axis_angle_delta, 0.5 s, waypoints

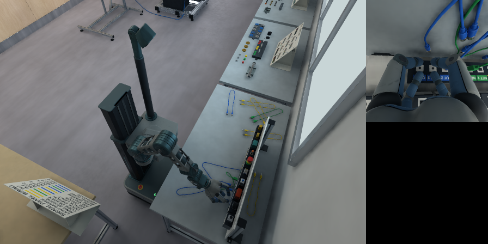R 624 -141 71, 73 8 -67, 39 76 52, 33, tips 0 -26 157, 26 0 157, 0 26 158, -26 0 158. Base. Camera 589 -611 1385, -27 53 -81, 90 44 -1

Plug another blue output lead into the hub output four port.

position: 0.5 0.1 -4.4; rotation: 0.11 -0.95 0.30 8.5; gripper: 3.3; index: 0.1 0.0 0.0; middle: 0.0 0.0 0.0; ring: 0.0 0.0 0.0
base: 0.0 0.0 0.0
